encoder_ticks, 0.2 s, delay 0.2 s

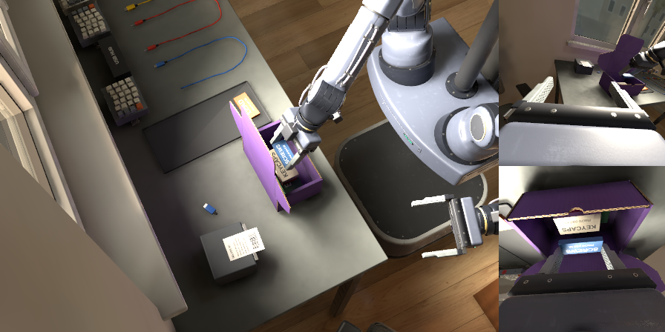R joints -53 43 -32 100 -24 26 47, 535 -17 114, 50 -1 -87, 1 100 0, 74. L joints 70 16 3 140 89 77 14, 354 329 164, 93 -35 -7, -34 -93 14, 110. Torso joints 430. Base. Camera 855 556 1431, -16 -40 -90, -89 45 -4
1450,2540,1688,3185,1772,2341,2586,74,2850,2225,2087,3642,3066,2929,2205,110,430,0,0,2048

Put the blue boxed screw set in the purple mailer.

1464,2543,1694,3183,1771,2334,2576,71,2850,2225,2087,3642,3066,2929,2205,110,430,0,0,2048
